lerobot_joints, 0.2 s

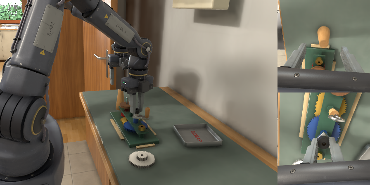R joints -59 45 -45 97 14 56 87, 442 -32 992, 0 0 -100, 96 26 0, 22. L joints 8 25 20 97 -31 66 -69, 466 204 1027, 0 0 -100, 100 -7 0, 70. Torso joints 544. Base. Camera 106 -772 1330, 40 86 -32, 91 -40 5
{"right_j1.pos": -58.7, "right_j2.pos": 45.4, "right_j3.pos": -45.3, "right_j4.pos": 96.8, "right_j5.pos": 14.1, "right_j6.pos": 56.3, "right_j7.pos": 87.3, "right_grip.pos": 20, "left_j1.pos": 7.8, "left_j2.pos": 25.4, "left_j3.pos": 20.1, "left_j4.pos": 96.7, "left_j5.pos": -31.1, "left_j6.pos": 66.5, "left_j7.pos": -68.6, "left_grip.pos": 63, "t1.pos": 543.7, "forward.pos": 0.0, "left.pos": 0.0, "turn_left.pos": 0.0}

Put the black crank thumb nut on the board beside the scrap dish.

{"right_j1.pos": -53.7, "right_j2.pos": 42.3, "right_j3.pos": -37.2, "right_j4.pos": 96.9, "right_j5.pos": 6.6, "right_j6.pos": 55.4, "right_j7.pos": 62.8, "right_grip.pos": 0, "left_j1.pos": 7.8, "left_j2.pos": 25.4, "left_j3.pos": 20.1, "left_j4.pos": 96.7, "left_j5.pos": -31.1, "left_j6.pos": 66.5, "left_j7.pos": -68.6, "left_grip.pos": 63, "t1.pos": 543.7, "forward.pos": 0.0, "left.pos": -0.1, "turn_left.pos": 0.0}
